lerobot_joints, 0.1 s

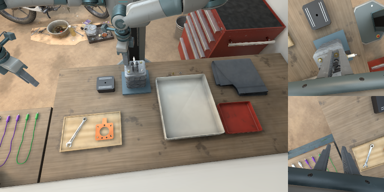R joints 124 67 -113 94 -77 98 -123, 558 -511 227, 0 0 -100, 52 85 0, 33. L joints 118 8 -103 111 -67 73 -6, 450 -62 185, 0 0 -100, -97 23 0, 18. Torso joints 670. Base. Camera 973 -44 813, -43 7 -90, 12 99 2
{"right_j1.pos": 124.3, "right_j2.pos": 66.8, "right_j3.pos": -113.2, "right_j4.pos": 93.8, "right_j5.pos": -76.7, "right_j6.pos": 97.7, "right_j7.pos": -123.4, "right_grip.pos": 26, "left_j1.pos": 117.9, "left_j2.pos": 8.0, "left_j3.pos": -102.5, "left_j4.pos": 111.2, "left_j5.pos": -66.7, "left_j6.pos": 73.3, "left_j7.pos": -6.4, "left_grip.pos": 14, "t1.pos": 670.1, "forward.pos": 0.0, "left.pos": 0.0, "turn_left.pos": 0.0}

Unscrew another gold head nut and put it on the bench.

{"right_j1.pos": 124.3, "right_j2.pos": 66.8, "right_j3.pos": -113.2, "right_j4.pos": 93.8, "right_j5.pos": -76.7, "right_j6.pos": 97.7, "right_j7.pos": -123.4, "right_grip.pos": 26, "left_j1.pos": 113.7, "left_j2.pos": 9.1, "left_j3.pos": -97.8, "left_j4.pos": 112.1, "left_j5.pos": -69.7, "left_j6.pos": 78.0, "left_j7.pos": -41.3, "left_grip.pos": 14, "t1.pos": 670.3, "forward.pos": 0.0, "left.pos": -0.2, "turn_left.pos": 0.0}
